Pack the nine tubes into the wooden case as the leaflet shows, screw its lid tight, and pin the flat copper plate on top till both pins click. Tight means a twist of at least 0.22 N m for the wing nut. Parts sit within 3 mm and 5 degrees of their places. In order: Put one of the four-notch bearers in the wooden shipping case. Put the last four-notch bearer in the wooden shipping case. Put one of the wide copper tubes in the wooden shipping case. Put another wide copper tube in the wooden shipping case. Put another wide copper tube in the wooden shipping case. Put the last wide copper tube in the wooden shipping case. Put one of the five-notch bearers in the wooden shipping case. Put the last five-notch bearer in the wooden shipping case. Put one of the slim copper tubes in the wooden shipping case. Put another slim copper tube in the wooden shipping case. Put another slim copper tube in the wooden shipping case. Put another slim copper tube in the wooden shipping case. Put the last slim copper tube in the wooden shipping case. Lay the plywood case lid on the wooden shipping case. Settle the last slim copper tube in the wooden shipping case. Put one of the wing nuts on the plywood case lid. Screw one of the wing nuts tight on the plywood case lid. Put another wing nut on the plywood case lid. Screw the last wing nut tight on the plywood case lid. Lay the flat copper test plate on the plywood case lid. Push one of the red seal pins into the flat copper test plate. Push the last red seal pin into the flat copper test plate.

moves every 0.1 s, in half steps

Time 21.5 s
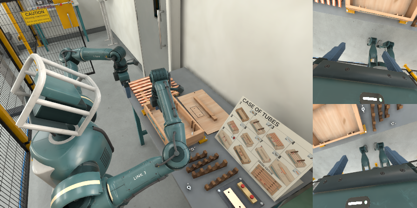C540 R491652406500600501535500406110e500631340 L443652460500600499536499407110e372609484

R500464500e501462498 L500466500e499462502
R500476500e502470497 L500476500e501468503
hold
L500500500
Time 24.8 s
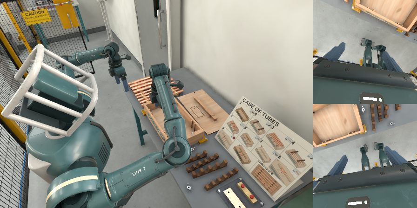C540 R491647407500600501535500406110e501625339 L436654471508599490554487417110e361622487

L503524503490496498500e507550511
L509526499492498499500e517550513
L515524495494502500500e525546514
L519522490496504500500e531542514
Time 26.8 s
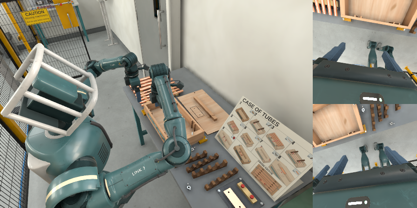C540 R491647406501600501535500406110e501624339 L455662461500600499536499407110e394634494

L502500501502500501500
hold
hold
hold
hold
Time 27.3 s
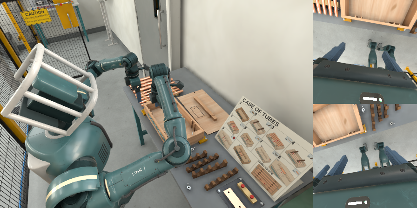C540 R491647407500600501535500406110e501624339 L455662461500600500536500407110e395634494

B502503500
B505507501
B508512502
B511516502
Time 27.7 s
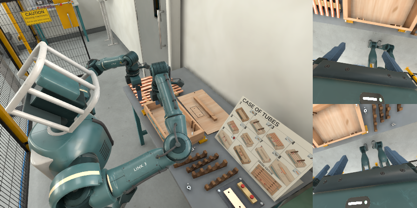C540 R492647411501600501536500407110e501624342 L455662465500600500536500407110e395634497

B513519502
L500500500 B516522502
B518526503
B520529504
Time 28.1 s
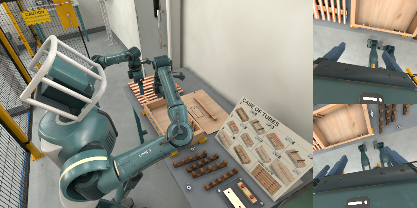C540 R494647422500600501536501407110e504624354 L457662476500600500537500407110e397634509

B521531504
B523533504
B524535504
B525536504
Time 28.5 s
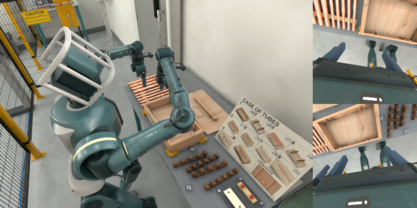C540 R498647443500600501537500407110e508624373 L460662496500600500538500408110e399634526

B526537505
B526538505
B526539505
B526538504
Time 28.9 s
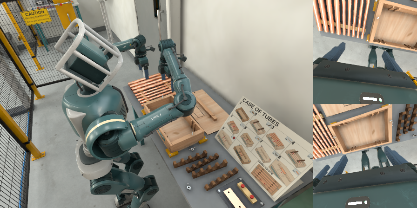C540 R501647464500600501539500408110e513624394 L463662517500600500539500408110e402634545

B526537504
B525536504
B524535504
B523533504
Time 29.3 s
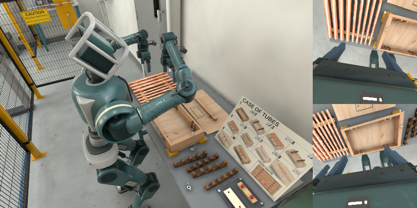C540 R504647484500600501540500408110e517624414 L465662536500600500540500409110e404634564

B521531504
B519528504
B517525503
B516522503
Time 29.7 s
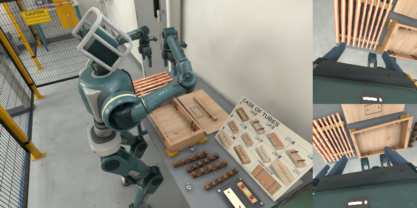C540 R506647499500600501541500409110e520624430 L467662551500600500541500409110e405634579

B513519502
B510515502
B507511501
B505506501
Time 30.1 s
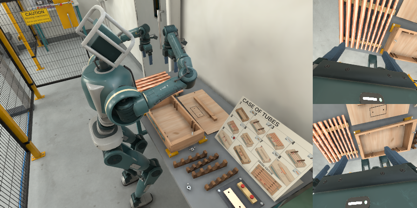C540 R507647506500600501541500409110e521624439 L468662558500600500542500409110e406634587

B502503500
hold
hold
hold
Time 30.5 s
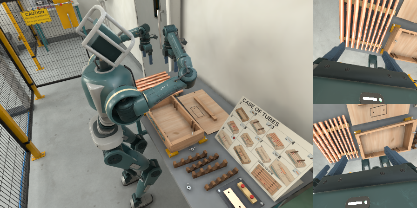C540 R507647507500600501541500409110e522624440 L468662559500600500542500409110e406634588

hold
R506510483500500500460e509496480
R512520464500500500460e519492454
R523532440500502500460e526486424
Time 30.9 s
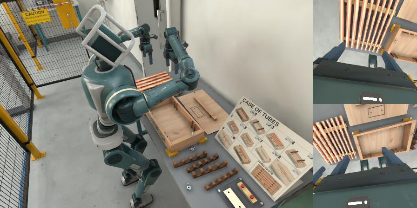C540 R509651502501600501541500409092e524623435 L468662559500600500542500409110e406634588

R528542423500502500460e526482404
R531548413499502502460e521482391
R531550408499502502460e516500391
R531550408499502502464e512524400
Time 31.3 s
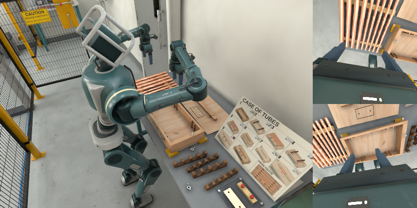C540 R515660485501600501540500408061e529621413 L468662559500600500542500409110e406634588

R532552409e506534404
R532552409e498532403
R532550409500502500500
R532550409
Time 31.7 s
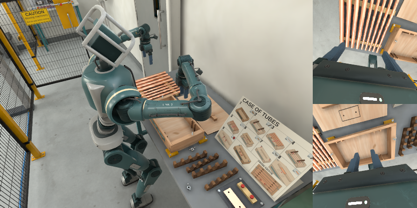C540 R523672463500600501539501408034e528628391 L468662559500600500542500409110e406634588

R532552409498502499500
R532552409498504499500
R532550409
R532550409499502502500
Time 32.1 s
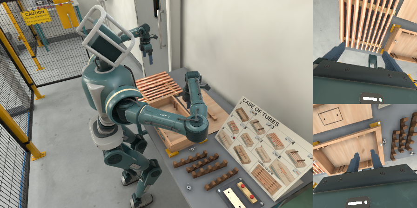C540 R531684443501600501537500407034e522635371 L468662559500600500542500409110e406634588

R532552409
R534550410500502500500
R532550409
R532550409498502499500
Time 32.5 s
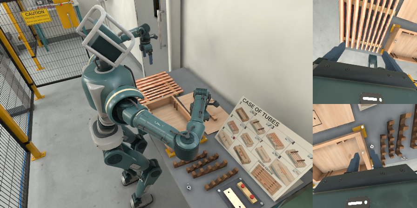C540 R537694425500600501536501407034e511639355 L468662559500600500542500409110e406634588

R532552409498502499500
R534552410500502500500
R532550411500502500500
R532550409500504500500
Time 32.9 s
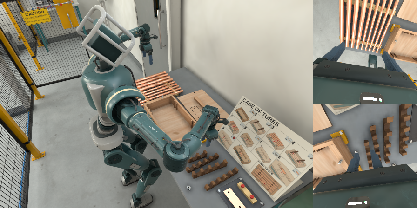C540 R544705406500600500535500406034e501640345 L468662559500600500542500409110e406634588

R532552411
R532552416
R528548425498502499500
R519540449
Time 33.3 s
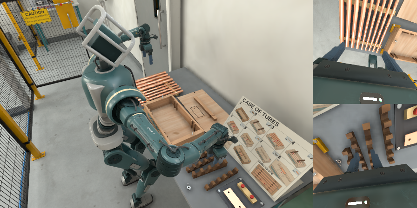C540 R551717386500600500532500405034e495640342 L468662559500600500542500409110e406634588

R510530474
R502518490
hold
hold
hold
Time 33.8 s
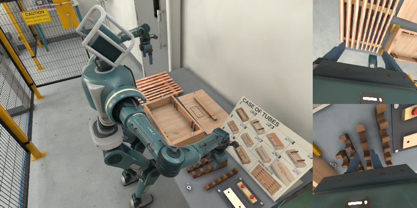C540 R552720384500600500533500405034e495641342 L468662559500600500542500409110e406634588

hold
R494512495
R485528489500502500500
R477538487
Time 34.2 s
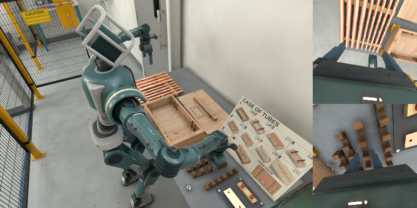C540 R550724382500600500532500405034e495641341 L468662559500600500542500409110e406634588

R475540491
R483534494
R493524497
R498512499
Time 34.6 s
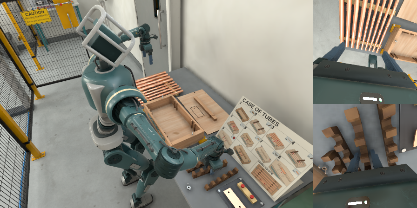C540 R547730381500600500532500405034e494642341 L468662559500600500542500409110e406634588

hold
hold
R500500500500500500476
hold
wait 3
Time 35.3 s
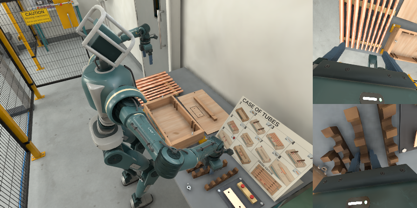C540 R547731381500600500532500405024e494642341 L468662559500600500542500409110e406634588

hold
hold
hold
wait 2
R502480501
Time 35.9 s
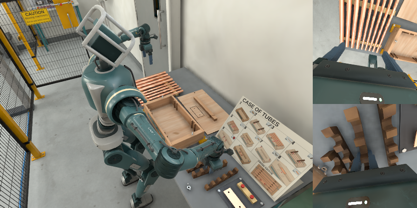C540 R547731381500600499532500405019e494642341 L468662559500600500542500409110e406634588

R501456503
R497426507
R490408517
R482406534500498500500
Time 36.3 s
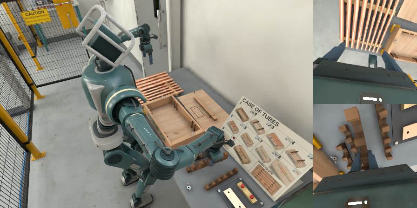C540 R546714384500600500532500405019e490639338 L468662559500600500542500409110e406634588

R472414553
R463434573500496500500
R455454585
R451474594501496503500
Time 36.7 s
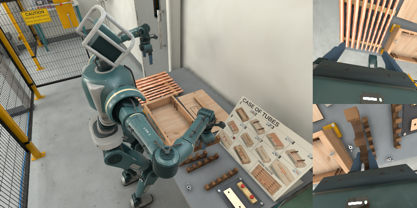C540 R537701400501600500534499406019e492638339 L468662559500600500542500409110e406634588

R450488596501494503500e548506530 Le501500498
R447496597500494500500e557506539
R446500599500494500500e562510548
R447502597e565514556
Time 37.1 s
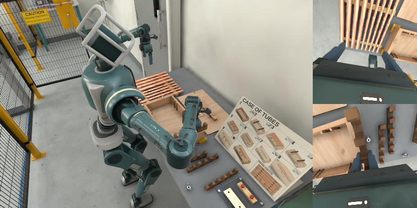C540 R525700422500600499538499408019e504640348 L468662559499600500542500409110e406635588

R447504597502496501500e566514567
R450510591502494501500
R455518581
R469524554
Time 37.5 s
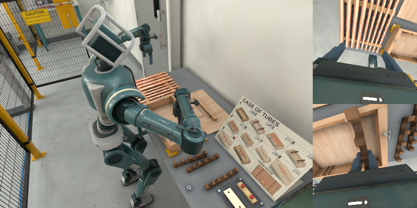C540 R515703440500600500541500409019e517644364 L468662559500600500542500409110e406635588

R487528525500498500500
R495518506
R499506502
hold
hold
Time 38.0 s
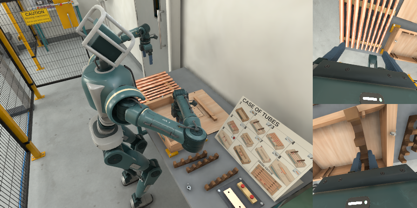C540 R514706442500600500541500409019e519647368 L468662559500600500542500409110e406635588

hold
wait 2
R499508497501500503500
R498518495499500506500
R498520495
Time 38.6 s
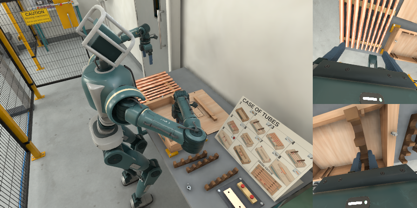C540 R514709441497600499541501409019e519647367 L468662559500600500542500409110e406635588

R501514498499500502500
R502510501
R505508502
R504508502502500496500
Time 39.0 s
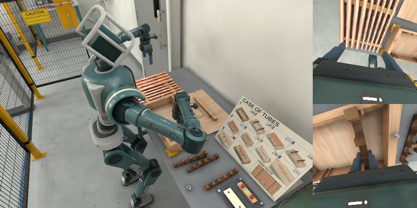C540 R515711441497600499541500409019e519648367 L468662559500600500542500409110e406635588

R502510501503500493500
R500514500503500493500
R498514499
R498508499
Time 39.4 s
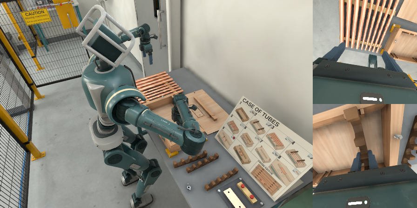C540 R515714441501600501541500409019e518650367 L468662559500600500542500409110e406635588

hold
R500500500
hold
R500504500
R500518500
R500536500
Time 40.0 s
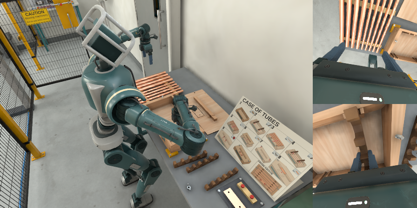C540 R515716441501600501541500409019e518650367 L468662559500600500542500409110e406635588

R498550499
R498554499e499518506
R498546499e500512504
R498532499500500500510
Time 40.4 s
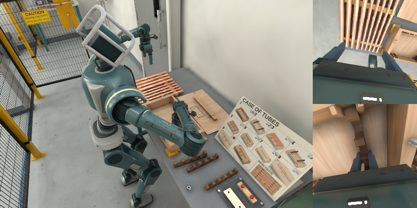C540 R515725441501600501541500409019e518654368 L468662559499600500542500409110e406635588

R498516499
hold
hold
R502496501
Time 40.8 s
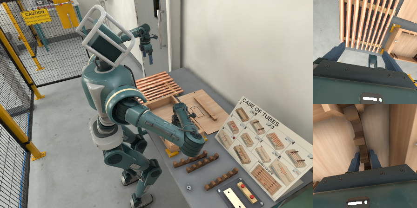C540 R514729441501600501541500409029e518655368 L468662559500600500542500409110e406635588

R502480501
R500458500
R500432500
R501414498
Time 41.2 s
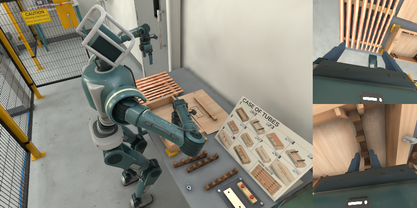C540 R514722441501600501541500409029e518652367 L468662559499600500542500409110e406635588

R505402494
R510402483500502500504
R522426457
R531456431499504502500
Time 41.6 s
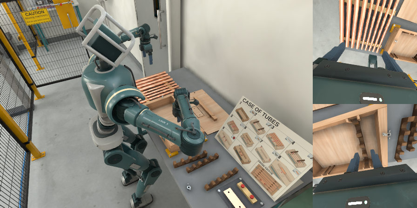C540 R517700437502600501540501409033e515644361 L468662559500600500542500409110e406635588

R535482413499506502500
R537496405497506501500
R535504399497506501500
R533512403499506502500
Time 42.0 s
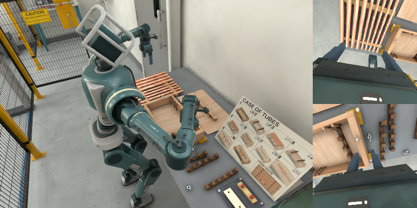C540 R524698416500600501536500407033e500640345 L468662559500600500542500409110e406635588

R529534412500506500500
R523560425498506499500
R515578452
R509582475
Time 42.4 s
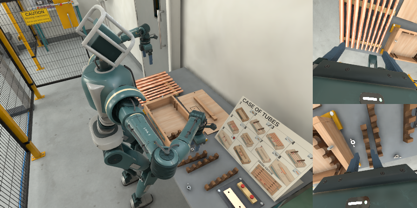C540 R530710401500600500533500406033e491638339 L468662559500600500542500409110e406635588

R502566490
R500544496
R500522500
hold
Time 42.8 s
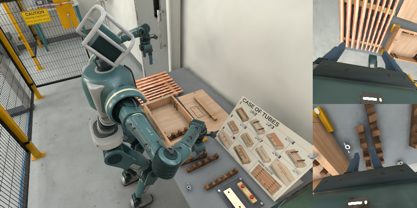C540 R530720399500600500533500406033e492640340 L468662559500600500542500409110e406635588

hold
hold
hold
R491514496500502500500
R482528492
